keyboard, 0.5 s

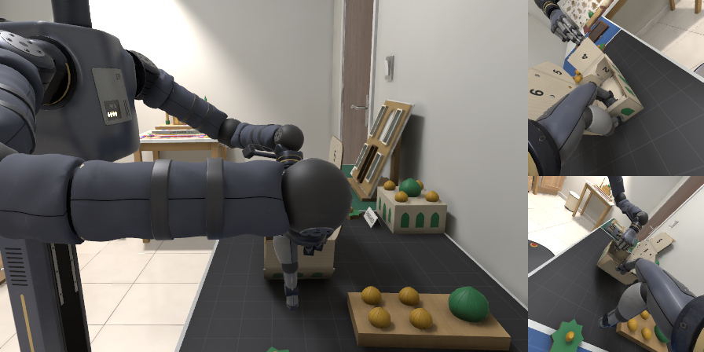R 32 265 507, 1 96 29, 1 -29 96, 96, tips 15 -12 123, 24 105 124, 6 106 125, -10 40 66, -21 39 59. L 43 335 839, 3 100 -3, 7 3 100, 3, tips 16 -38 123, 23 -57 123, 7 -56 122, -10 -44 54, -22 -41 51. Base. Camera 378, 0 24 97, 100 2 0

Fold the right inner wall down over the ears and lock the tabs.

R> f22 w23 k1 thumb 0 2 1 index 0 -3 1 middle 0 -2 0 L> x3
